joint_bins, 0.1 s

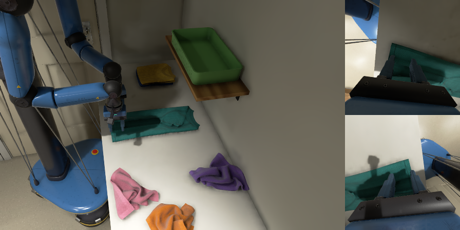R joints -12 -17 112 0 -95 -87, 320 -166 867, 0 0 -100, -99 -15 0, 43. L joints -49 -3 99 -1 -96 -23, 306 -36 870, 1 0 -100, 95 32 1, 42. Torso joints 796. Base. Camera 493 -983 1759, 7 71 -70, 100 -3 7

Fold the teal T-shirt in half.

127 128 121 128 136 124 115 125 128 120 128 135 125 114 128 128 128 128
